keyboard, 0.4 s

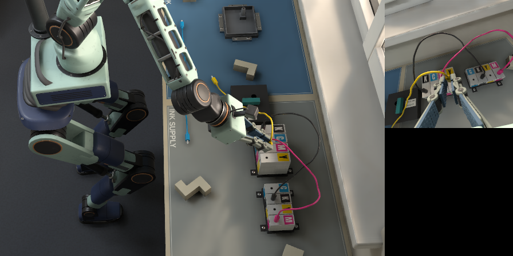R 184 1116 665, 66 75 4, 5 1 -100, 11. Base. Camera 1275, 0 84 54, 100 0 0

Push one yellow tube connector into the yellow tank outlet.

> f32 x11
